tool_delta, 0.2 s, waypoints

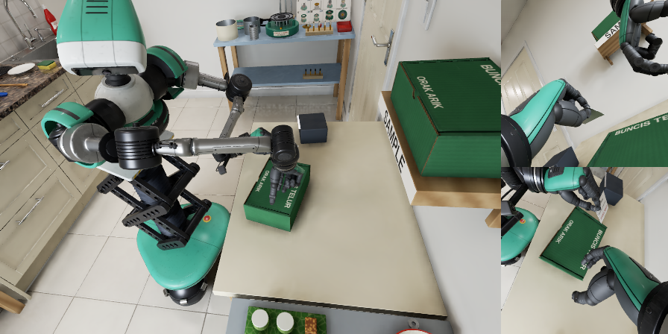R 7 610 526, -24 93 -27, 38 35 86, 60, tips 15 9 124, 24 84 125, 6 84 126, -10 40 66, -22 39 59. L 31 613 720, 90 42 -8, -42 91 5, 0, tips 16 -42 123, 18 -52 124, 6 -45 63, -10 -43 56, -22 -42 51. Base. Camera 784, -8 69 72, 99 11 0

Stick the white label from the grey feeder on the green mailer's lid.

R500501500500500500500t500500500i500499500m500500500r500500499l500500500 L545509488501504502501t504489496i501511495m500500500r500500500l501501501 B500500500
